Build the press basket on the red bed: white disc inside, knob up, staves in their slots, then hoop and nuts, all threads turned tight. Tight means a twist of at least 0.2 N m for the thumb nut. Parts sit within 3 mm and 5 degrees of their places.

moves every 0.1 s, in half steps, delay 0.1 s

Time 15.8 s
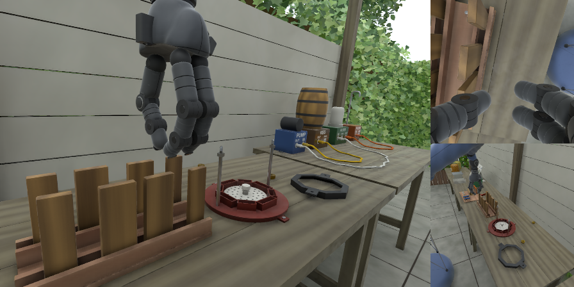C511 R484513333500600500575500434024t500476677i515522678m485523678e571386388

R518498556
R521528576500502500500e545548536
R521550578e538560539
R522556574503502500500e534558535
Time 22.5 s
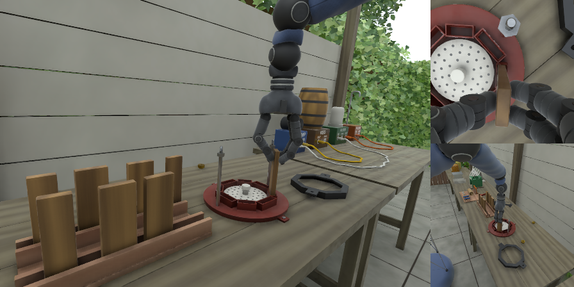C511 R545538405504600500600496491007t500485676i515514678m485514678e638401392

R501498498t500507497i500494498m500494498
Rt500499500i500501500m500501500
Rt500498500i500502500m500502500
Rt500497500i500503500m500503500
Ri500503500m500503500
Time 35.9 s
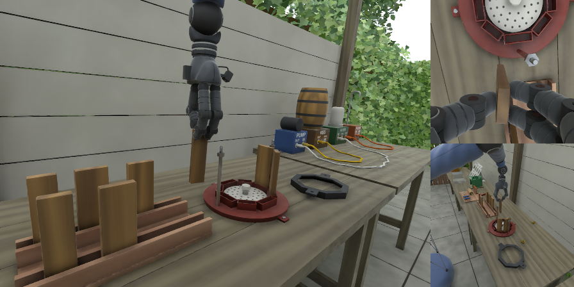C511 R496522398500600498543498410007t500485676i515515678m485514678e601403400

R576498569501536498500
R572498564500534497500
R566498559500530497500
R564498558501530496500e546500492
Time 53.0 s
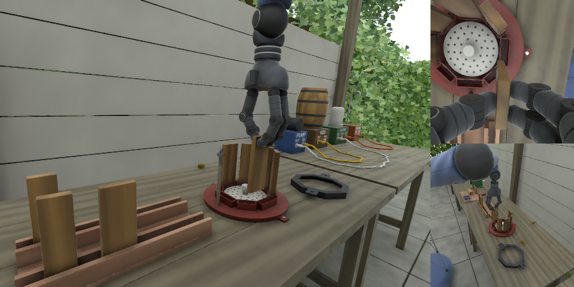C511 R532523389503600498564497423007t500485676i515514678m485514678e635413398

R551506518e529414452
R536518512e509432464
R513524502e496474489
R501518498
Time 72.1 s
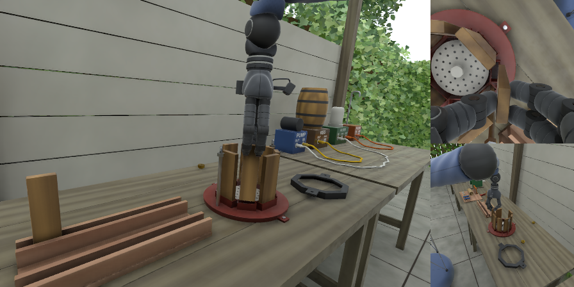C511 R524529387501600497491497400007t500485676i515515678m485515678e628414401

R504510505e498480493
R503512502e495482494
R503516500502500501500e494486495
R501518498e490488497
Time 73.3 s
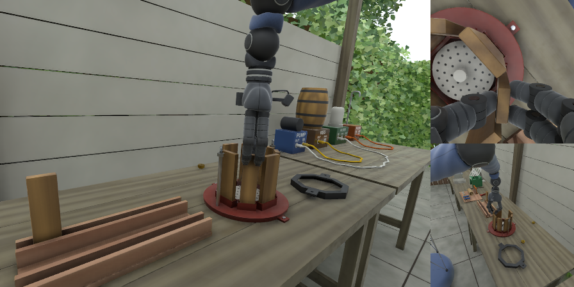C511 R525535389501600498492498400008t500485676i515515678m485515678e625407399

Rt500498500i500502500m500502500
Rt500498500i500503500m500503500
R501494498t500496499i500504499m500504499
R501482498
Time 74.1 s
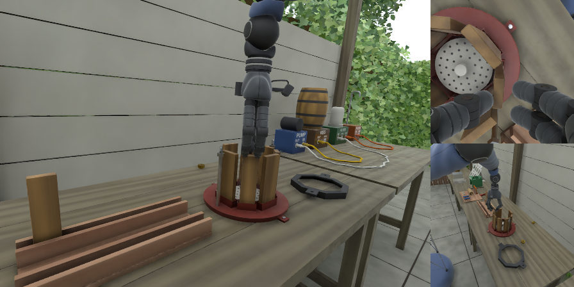C511 R522527386500600498495498400020t500478676i515520678m485521678e623402397

R450482437500486500500e443496510
R445492434500484500500e428480503
R443494430500482500500
R442496427499482502500
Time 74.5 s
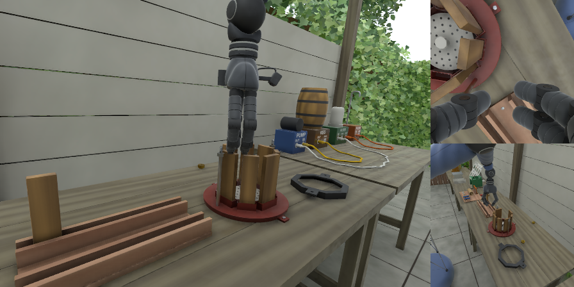C511 R510525372501600499507499400024t500476676i515522678m485523678e607396396

R435496426499482502500
R426496425499480502500
R418496429499478502500
R414496435499478502500
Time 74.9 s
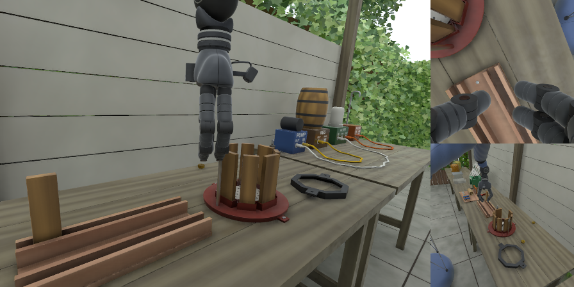C511 R494524356502600500522499402025t500476676i515522678m485523678e582385390

R412496444499480502500
R409496452499480504500e410498477
R404496461499478504500e414514485
R399496472499478502500e412530494
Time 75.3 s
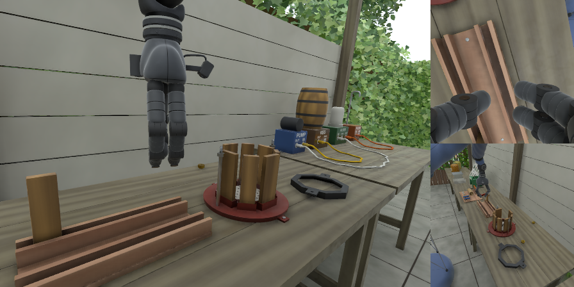C511 R473524345501600500537500407025t500476676i515522678m485523678e559382383

R396498479499480502500e414544501
R394498485500480503500e416542495
R394496491500480503500e418522476
R397496490500480503500e420524473
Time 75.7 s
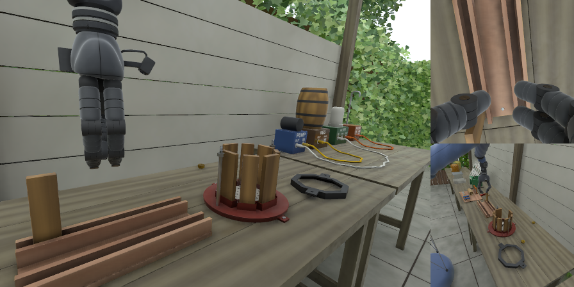C511 R449525342502600500552499414025t500476676i515522678m485523678e539388379

R413496490500482503500e434534485
R429500494502486501500e444528485
R448502496503490502500
R464504495500494503500
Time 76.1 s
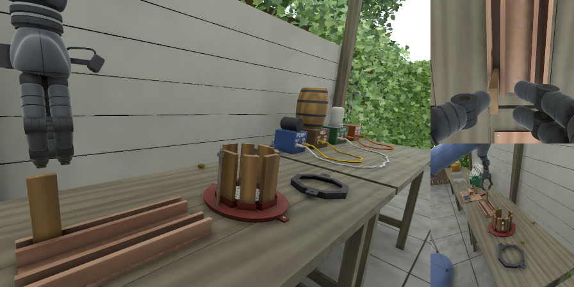C511 R433525341502600501561499421025t500476676i515522678m485523678e526393374

R484502495500496503500
R497500498
hold
hold
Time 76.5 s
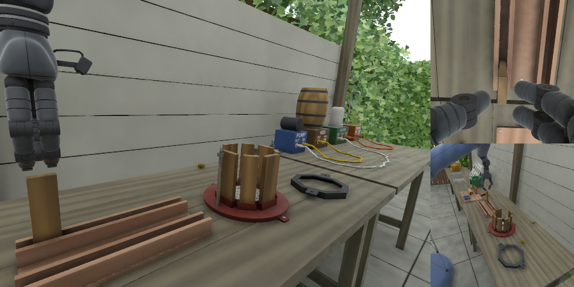C511 R430526340501600501562500422025t500476676i515522678m485523678e525393373

R501512498t500502500i500499500m500499500
R501528498501498498500t500508498i500495499m500494499
R501534498t500503499i500498499m500498499
R500530497t500508497i500493498m500493498
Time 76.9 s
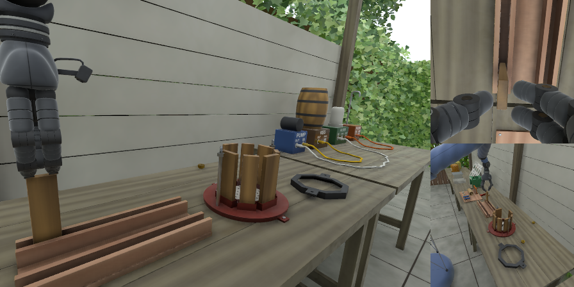C511 R430531340502600501563500422016t500481675i515519677m485520677e522395373

R502526497t500502501i500497501m500497501
R502520497t500501502
R502510497t500499500i500500501m500500501
Rt500511495i500492496m500492496
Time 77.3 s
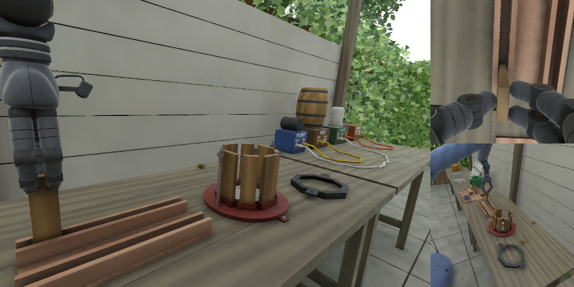C511 R430536340502600501563500422013t500482676i515517678m485517678e521398373

Rt500521489i500484492m500484492
R501494498t500523489i500482492m500482492
R501474498t500523489i500481492m500482492
R503450500e513486502
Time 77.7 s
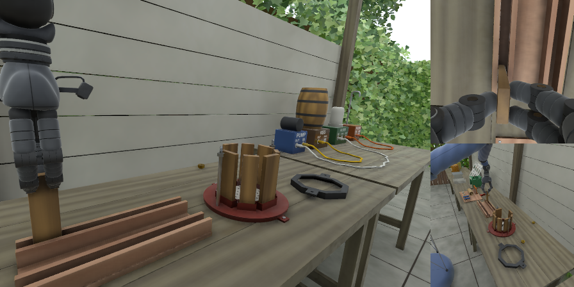C511 R430535340502600501563500422007t500486674i515515676m485515676e521397373

R510432503500496500500t500522489e526478505
R524430515500492500500
R546456539500486500500
R566484559500480500500
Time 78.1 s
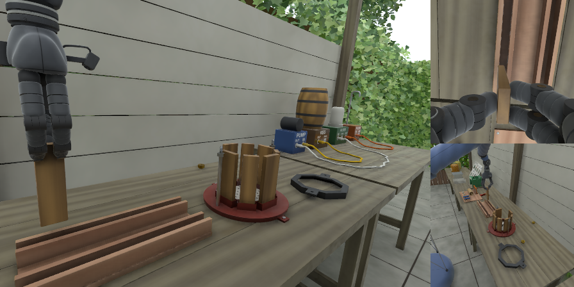C511 R436522345501600501568500426007t500486674i515515677m485515676e531390376

R574498571500478497500
R572498574500478497500e570508540
R570496573501478498500e572512541
R573498572501476498500
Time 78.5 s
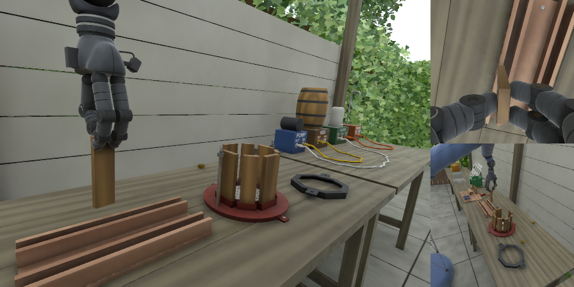C511 R452522362501600500579499439007t500486674i515515677m485515676e549391385

R573498572500476497500
R573496572500478497500
R574496571501478498500
R577498568501478498500e574520528
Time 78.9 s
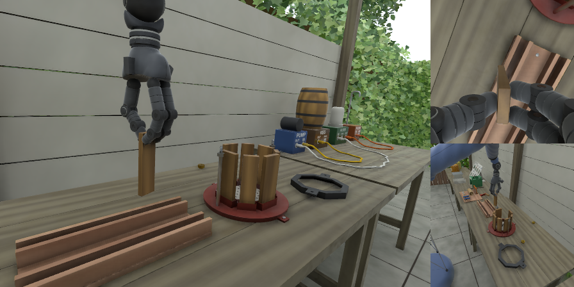C511 R468522379502600500589498455007t500486674i515515677m485515676e567393392

R578498566501478498500e575524526
R578496566501476498500e576524522
R581496566500476497500e576524519
R582496561500478497500e574524518
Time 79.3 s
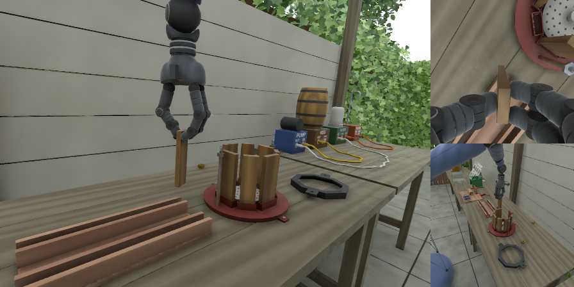C511 R486523394503600499596497472007t500486674i515515677m485515676e586398397

R580496560502478497500e574526515
R580496557502478497500e569524512
R567502548501482498500e550498497
R551508536501488498500e529486492
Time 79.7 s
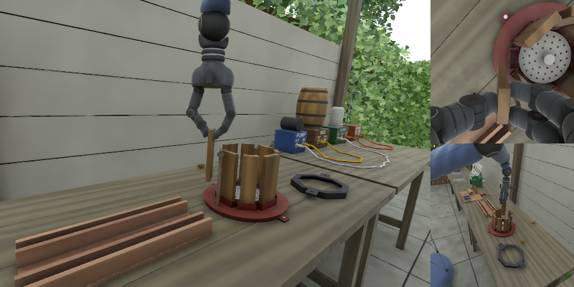C511 R502524406503600499599497488007t500486674i515515677m485515676e603402399

R530518517502494497500e508500499
R511524506e495512506
R502516501e494510505
R501502498500500500500e498506503
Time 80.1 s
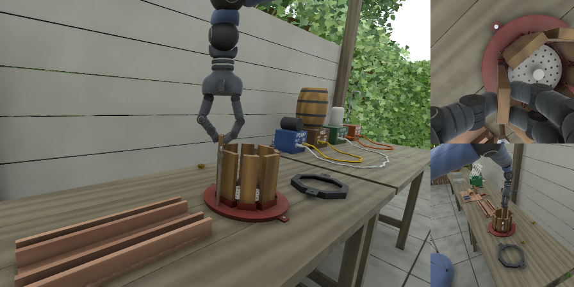C511 R506529409505600500599495490007t500486674i515515677m485515676e604402399

hold
hold
hold
hold
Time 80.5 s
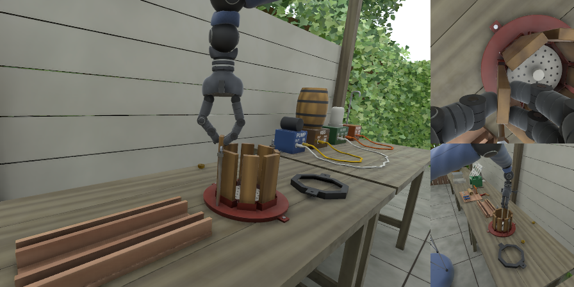C511 R506528409504600499599496491007t500486674i515515677m485515676e604402399

R504504498503502500500
R508512499
R507516498
R504518498
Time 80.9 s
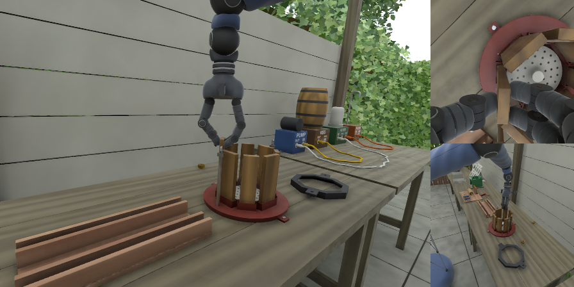C511 R507531409505600500599495490007t500486674i515515677m485515676e604403400

R502520497
R502518497
R502510497
hold
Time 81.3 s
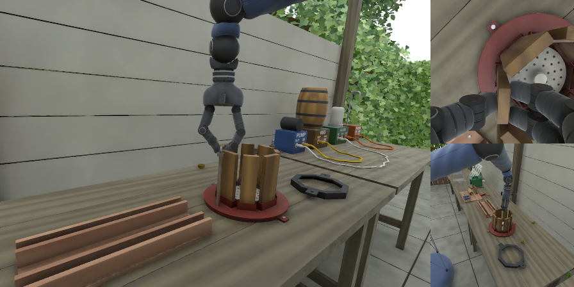C511 R507536409505600500599495490007t500486674i515515677m485515676e603405401

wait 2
Rt500511495i500490496m500491496
R501498498t500499500i500499500m500499500
Rt500499500i500501500m500501500
Ri500501500
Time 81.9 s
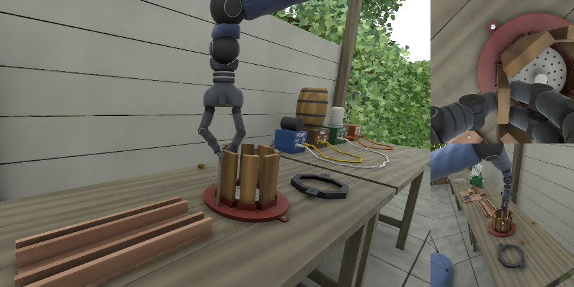C511 R507536410505600500599495490010t500484675i515516677m485516677e603405401

hold
R500494497
R500482497
R505468496i500499499
R516452495502504501500
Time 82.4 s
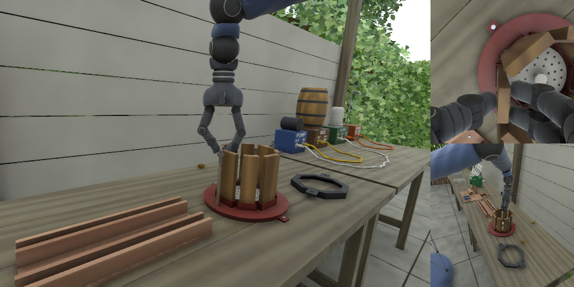C511 R507533410505600501599495490012t500483675i515517677m485517677e604404400

R529442494502508501500t500497499i500503499m500503499e533472482
R546450492502510501500t500491500i500508500m500508500e537450470
R560466493502512501500t500489501i500509501m500508501e543440462
R569474492502514501500t500493502i500506501e548436456
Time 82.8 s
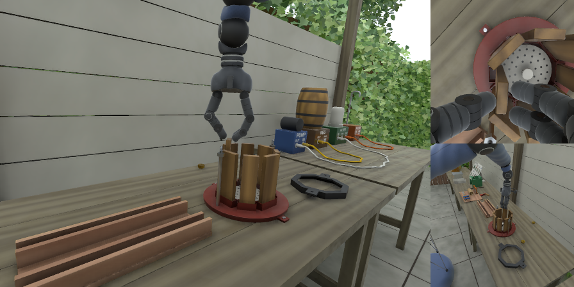C511 R515524409503600502599497483022t500478674i515522676m485522677e615394394

R576476492502518501500i500502501e545428446
R582476491503520502500t500499501m500501501e552432441
R589478492503520502500i500500501e569460452
R589484494503520502500e578488466
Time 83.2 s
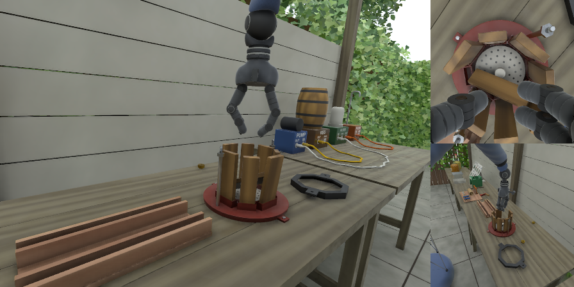C511 R532519408502600504595499470031t500473676i515526678m485526678e628380381

R591492498503520502500e581496468
R596504499502522504500e579498464
R599514502502524504500e578502463
R600524507503526502500
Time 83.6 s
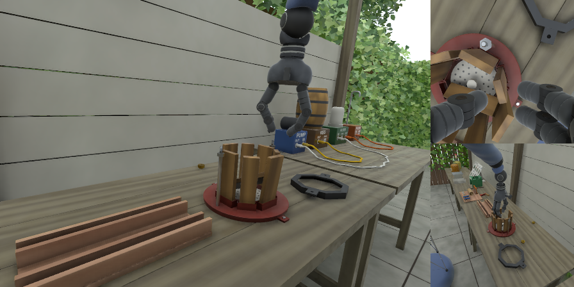C511 R553519408499600505589503454031t500472676i515526678m485526678e648379372

R596534512503526502500
R589542514502524504500
R585550516502524504500
R581556518502524504500
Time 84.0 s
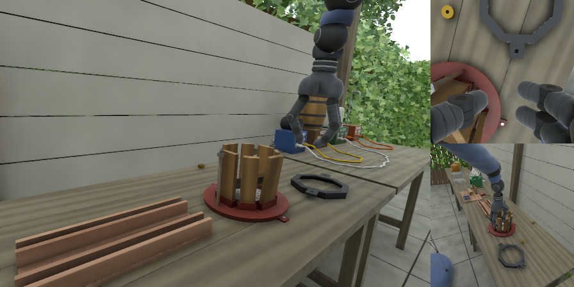C511 R573528411497600507578507438031t500472676i515526678m485526678e661381366

R577558520503522502500
R576560522503522502500
R573562522502522504500
R572562521502522504500
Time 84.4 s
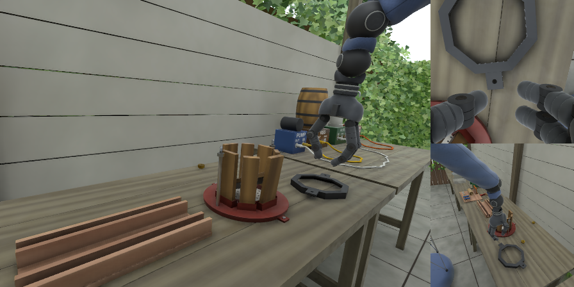C511 R591542416495599509566510426031t500472676i515526678m485526678e669387365

R566556519502520504500
R552546514502516504500
R537536510503512502500e494508511
R526530505502508501500e485506516
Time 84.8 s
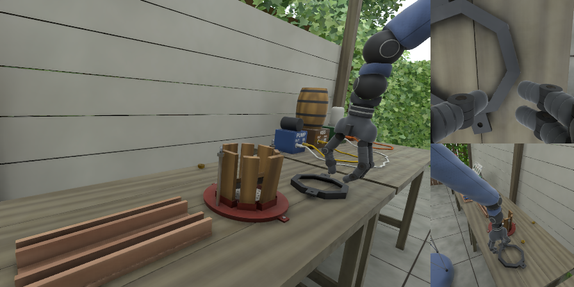C511 R604554421493599511555513417031t500472676i515526678m485526678e672390365

R516522502
R504510501
hold
hold
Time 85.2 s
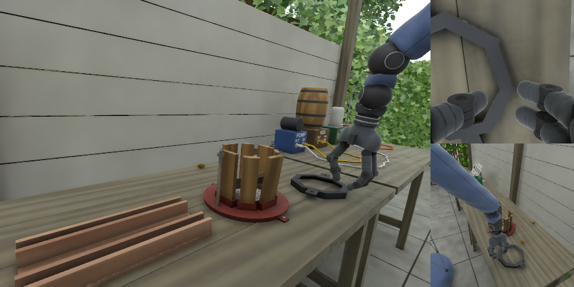C511 R607559422493599511553513416031t500472676i515526678m485526678e671391367

hold
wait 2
R497498500
hold
hold
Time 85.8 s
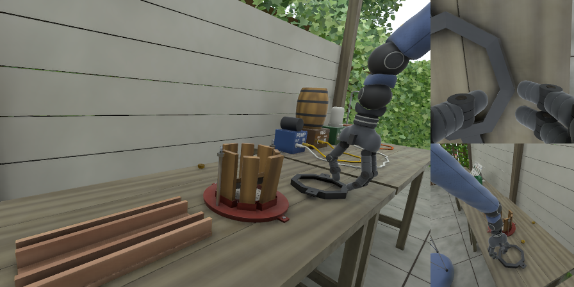C511 R606559422493599511553513416031t500472676i515526678m485526678e671391367

hold
R500474497
R496450495500502500500t500503500i500497500m500497500
R478434486500506500500t500506499i500495499m500495499
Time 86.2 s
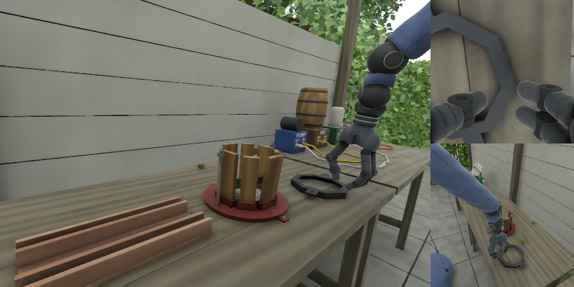C511 R606555422493599511553513416031t500472676i515526678m485526678e672388364

R454430478500512500500t500502500i500498500m500497500
R434436471498516499500t500507498i500494498m500494498
R425444466498516499500t500499501i500501500m500500501
R419448464497518500500i500501500m500501500
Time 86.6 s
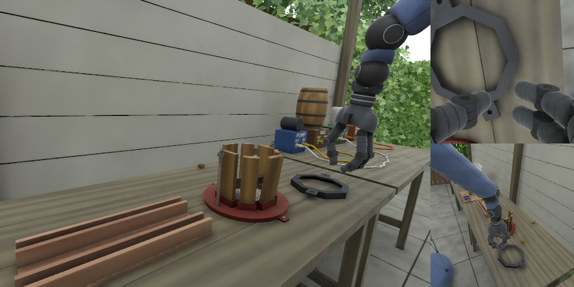C511 R595541417494599512544513411019t500479675i515521677m485520677e669382361

R419450462497520500500i500502501
R419456462497518500500m500501500
R414458461497518500500
R414462461497520498500
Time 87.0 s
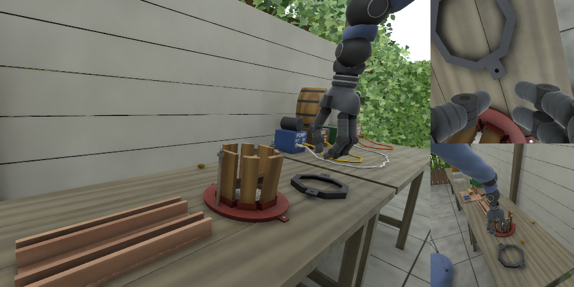C511 R577531409496599511531512406024t500476677i515523678m485522678e661380365

R413468460498520499500
R411476458497520500500
R410480457497520500500
R411486458498518499500
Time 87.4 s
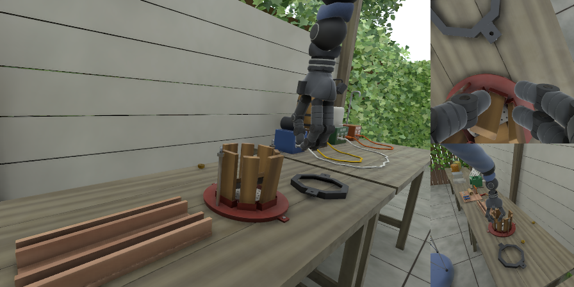C511 R557525400499599510516510402024t500476677i515523678m485522678e648382375

R410492457500518500500
R414496458499518502500
R417498460497518500500e433542552
R429500464497516500500e437544548
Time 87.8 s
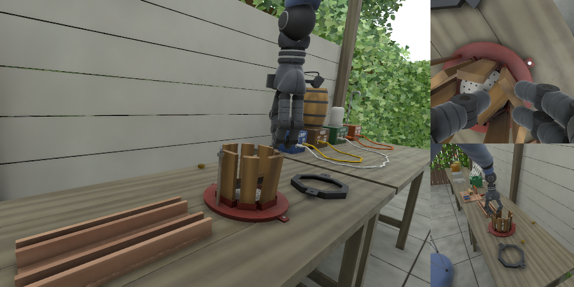C511 R538523391501599510501510401024t500476677i515523678m485522678e631388386

R440502470500512500500e441528536
R454502475500510500500e450514523
R467504480499508502500e465510514
R483502490e484508508
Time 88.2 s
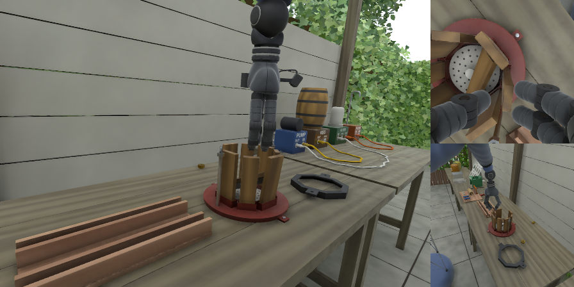C511 R525525385503600509492509401024t500476677i515523678m485522678e619391391

R495498496e498510506
hold
hold
hold
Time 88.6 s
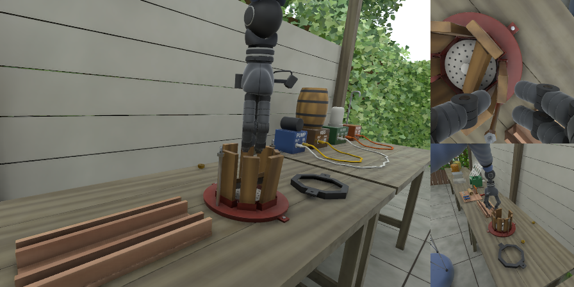C511 R523525385502600509491509401024t500476677i515523678m485522678e618391392

hold
R504498495
hold
hold
hold
